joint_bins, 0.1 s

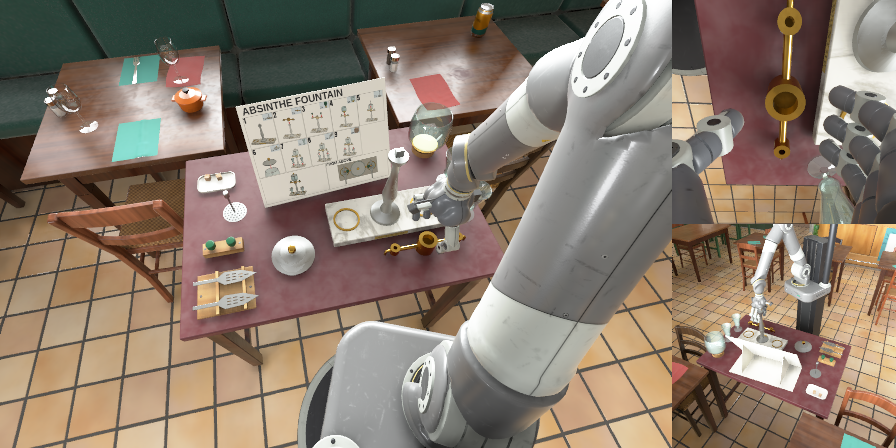R joints 4 21 4 131 -9 32 -30, 463 -3 860, 2 1 -100, 92 38 2, 79, tips 0 -52 176, 30 50 178, 0 50 178, -30 50 178. Torso joints 731. Base. Camera 7 169 1585, 50 10 -86, 19 -98 0

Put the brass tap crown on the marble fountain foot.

128 131 128 128 129 125 129 133 128 128 128 128 128 128 128 128 128 128 128 128 128 128 128 128
